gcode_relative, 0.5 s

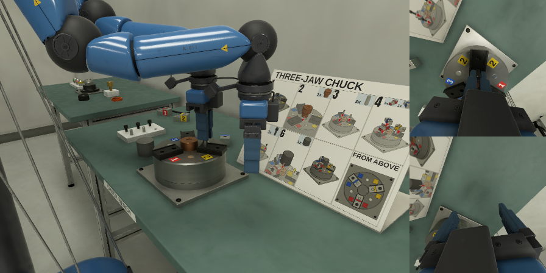R 524 -335 142, 0 0 -100, -47 -88 0, 94. L 476 -148 131, 0 0 -100, -72 -69 0, 10. Base. Camera 276 -839 398, 26 90 -35, 96 -29 -3

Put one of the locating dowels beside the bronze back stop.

T2 G91 G1 X0.1 Y0.1 Z-9.5 A0.0 B0.0 C0.0 S0.4
